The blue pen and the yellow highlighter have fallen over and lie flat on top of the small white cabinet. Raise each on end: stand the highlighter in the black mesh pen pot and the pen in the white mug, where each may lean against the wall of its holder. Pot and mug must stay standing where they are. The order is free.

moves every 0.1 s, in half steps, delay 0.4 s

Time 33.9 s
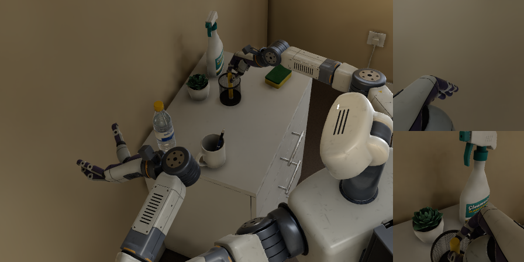C550 R504813577445581480465499594004t514533624i516561625m507544565r490542558l478541553e602770510 L422724434438496578572457555096t515512623i521394624m504394625r487393622l472396602e441736340

R502498499t500496500i500504500
R504488500t500492500i500508500m500500502r500500501l500500501
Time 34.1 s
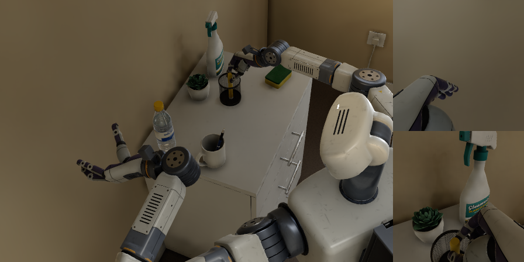C550 R504813577445581480465499594004t515533624i516560625m507544565r490542558l478541552e602770510 L422724434438496578572457555096t515512623i521394624m504394625r487393622l472396602e441736340

R509470501t500480500i499520500m500499503r500500502l500500502
R516444496t500475500i499524500m500498504
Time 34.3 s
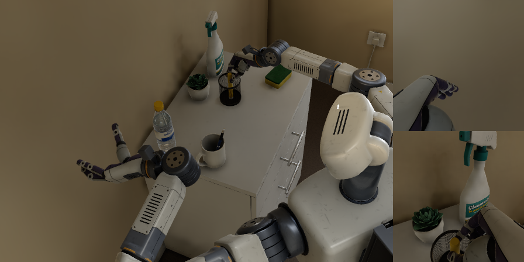C550 R504813577445581480465499594005t515532624i516561626m507544565r490541558l479541552e602770510 L422724434438496578572457555096t515512623i521394624m504394625r487393622l472396602e441737340

R524418484499500503500m499500506r500500502l501498503e550456512
R528402467498500505500m499501505r500500502l501498503e567450512
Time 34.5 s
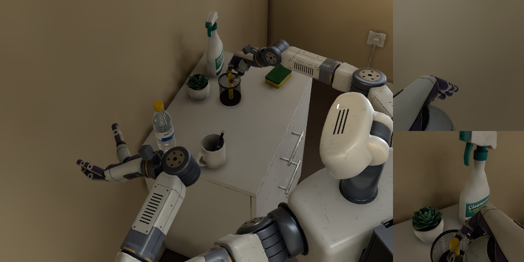C550 R504813577445581480465500594008t515530624i516563625m507544566r490542559l478541553e602770510 L422724434438496578572457555096t515512623i521394624m504394625r487393622l472396602e441737340

R530398447496502510500i500503500l501499504e579452509
R527408433493504514500m500501502r500500502
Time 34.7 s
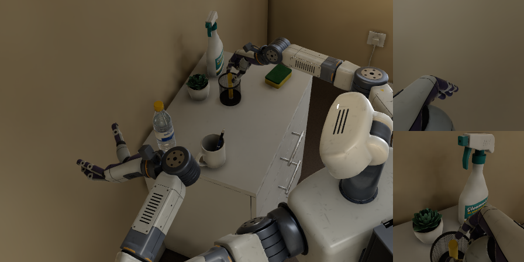C550 R505810577445581480466500594025t515519625i515575626m507543568r490542560l478541554e604769511 L422724434438496578572457555096t515512623i521394624m504394625r487393622l472396602e441737340

R524418430493504514500r500500502
R519434439494502511500r500500502l500500501
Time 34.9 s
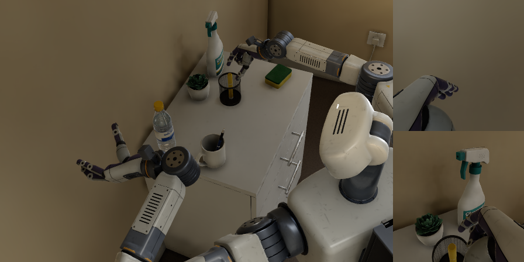C550 R507801575444581480466499594044t514506624i515588626m506542571r490542561l478540556e608765512 L422724434438496578572457555096t515512623i521394624m504394625r487393622l472396602e441737340

R515446451495500509500
R509460464496500506500r500499501
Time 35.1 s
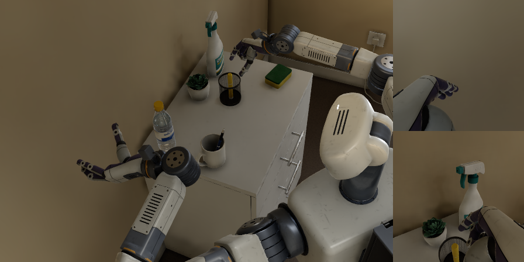C550 R510790569441578480467499594047t515504624i515589626m506543573r490542562l479539558e616760513 L422724434438496578572457555096t515512623i521394624m504394625r487393622l472396602e441737340

R505480481497500503500r500499501
hold
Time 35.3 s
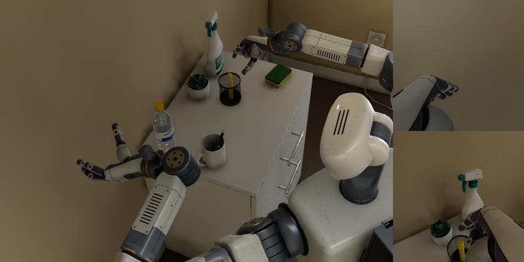C550 R512783562437575479468500595048t515504624i515589626m506544574r490542563l479539559e624757513 L423724434438496578572458555096t515512623i521394624m504394625r487393622l472396602e441737340

Rr500499501
hold
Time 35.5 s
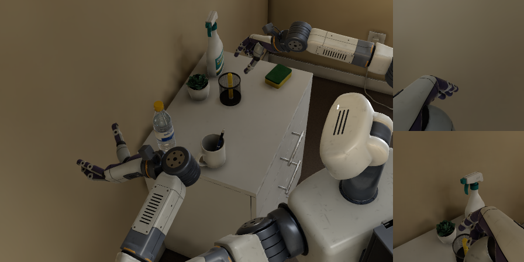C550 R514777558435573478469500595048t515504624i515589626m506544574r490542564l478539559e628755512 L422724434438496578572457555096t515512623i521394624m504394625r487393622l472396602e441737340

hold
hold
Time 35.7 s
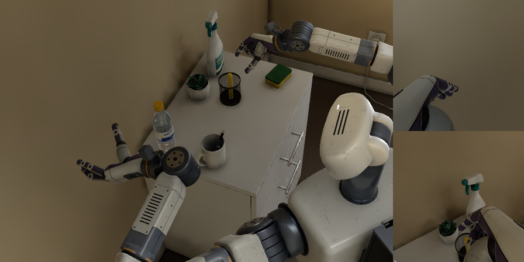C550 R514776556434572478469501595048t514504624i515589626m506544574r490541565l478539559e630754512 L422724434438496578572457555096t515512623i521394624m504394625r487393622l472396602e441737340

hold
hold
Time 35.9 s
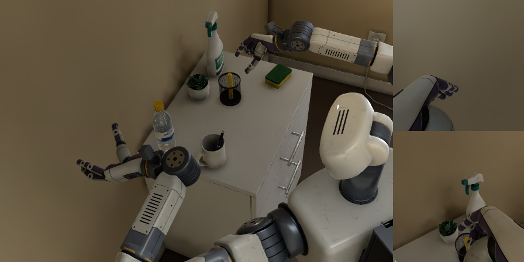C550 R514776556434572478469501595048t514504624i515589626m506544574r490540565l478539559e630754512 L422724434438496578572457555096t515512623i521394624m504394625r487393622l472396602e441737340

hold
hold
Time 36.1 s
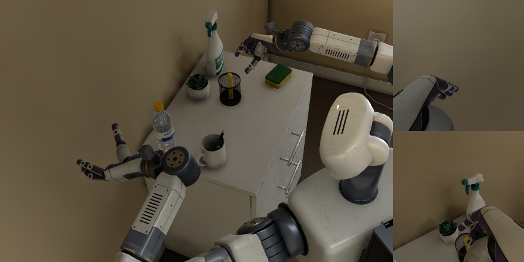C550 R514776556434572478469501595048t514504624i515589626m506544574r490540566l478539559e630754512 L422724434438496578572457555096t515512623i521394624m504394625r487393622l472396602e441737340

hold
hold
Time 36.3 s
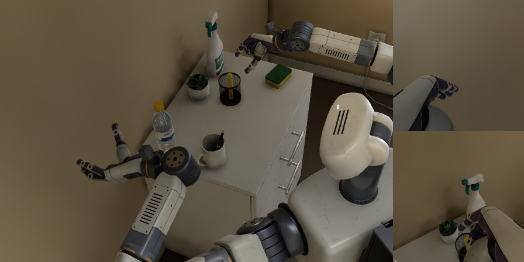C550 R514776556434572478469501595048t514504624i515589626m506544574r490540566l478539559e630754512 L422724434438496578572457555096t515512623i521394624m504394625r487393622l472396602e441737340

hold
hold
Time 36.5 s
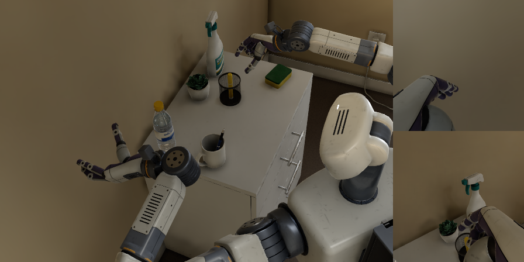C550 R514776556434572478469501595048t514504624i515589626m506544574r490540566l478539559e630754512 L422724434438496578572457555096t515512623i521394624m504394625r487393622l472396602e441737340

done
